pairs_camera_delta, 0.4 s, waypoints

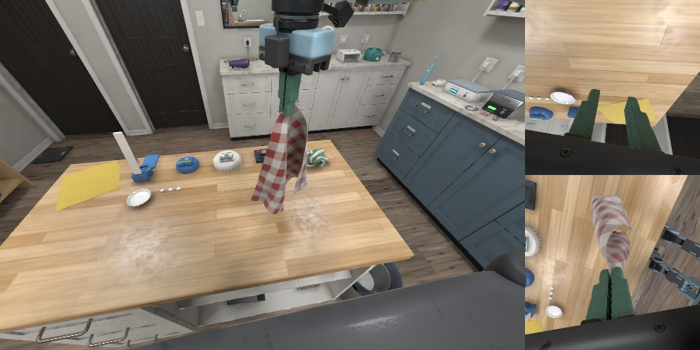R 47 -128 352, 0 71 71, 64 55 -54, 2. L -579 175 376, -2 22 98, -100 -6 -1, 31. Base. Head -10 45. Camera 1394, 0 -71 -71

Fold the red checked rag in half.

R: position x=+0 y=+0 z=+0 rotation rx=+0.0 ry=+0.1 rz=+0.0 grip=-1 | L: position x=-7 y=-11 z=+18 rotation rx=+13.3 ry=-1.7 rz=-5.2 | base forward=+0 left=+0 turn_left=+0.0
